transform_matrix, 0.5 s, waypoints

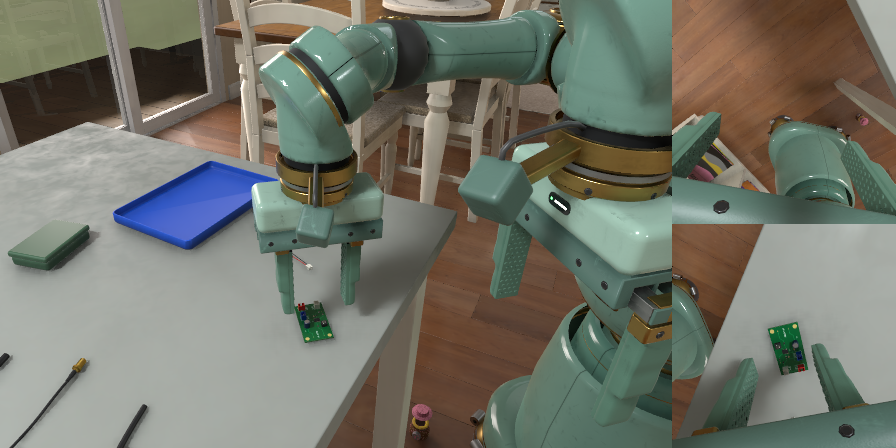R 609 71 41, 0 0 -100, 100 -2 0, 50. L 486 250 124, 0 0 -100, 0 -100 0, 110. Camera 702 463 371, -23 -82 -52, -97 26 2
right matrix: 0.017 1.000 -0.005 0.609 1.000 -0.017 0.000 0.071 0.000 -0.005 -1.000 0.041; gripper: 0.050
left matrix: 1.000 0.001 -0.003 0.486 0.001 -1.000 0.002 0.250 -0.003 -0.002 -1.000 0.124; gripper: 0.110

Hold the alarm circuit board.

right matrix: 0.007 1.000 0.002 0.611 1.000 -0.007 0.002 0.078 0.002 0.002 -1.000 0.032; gripper: 0.044
left matrix: 1.000 0.001 -0.003 0.486 0.001 -1.000 0.001 0.250 -0.003 -0.001 -1.000 0.124
